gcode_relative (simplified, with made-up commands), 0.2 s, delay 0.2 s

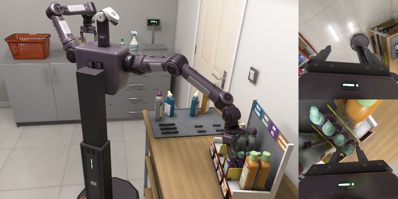R -145 -830 190, -5 -21 -98, -95 32 -2, 49. L 414 357 480, 0 0 -100, 0 -100 0, 110. Base. Camera -1192 -774 959, 83 31 -45, 37 -93 3

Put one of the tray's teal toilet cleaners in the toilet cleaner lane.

T1 G91 G1 X0.7 Y-0.3 Z1.0 A0.0 B0.0 C0.0 S61.1
